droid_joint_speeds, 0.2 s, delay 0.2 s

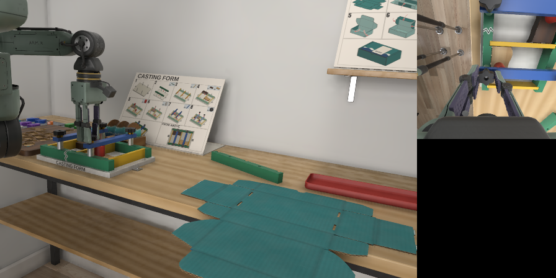R joints -75 116 57 136 -130 -92 -161, 492 -27 957, 0 0 -100, 100 4 0, 31. Torso joints 577. Base. Camera -202 -747 1173, 87 44 -22, 46 -89 6

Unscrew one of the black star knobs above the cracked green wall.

[0.24, -0.28, -0.04, 0.00, 0.15, -0.29, 0.94, 0.65, 0.000, 0.000, 0.000, 0.00]
